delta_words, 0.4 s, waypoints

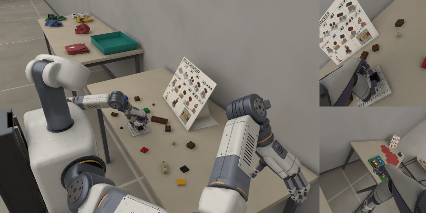R 291 524 455, 0 100 0, 80 0 -60, 96, tips 15 -12 123, 21 106 124, 4 106 125, -13 107 122, -28 104 102. L -124 825 1116, 1 100 0, -90 0 -43, 8, tips 18 -30 107, 18 -61 109, 6 -45 63, -10 -43 56, -22 -42 51. Base. Camera 853, -1 53 85, 100 2 0

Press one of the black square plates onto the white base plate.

R right 0 L left 3 down 9 away 5 tipaway 0 close 8t500497497i501506496m500500501r500500501l500500501 B500500500
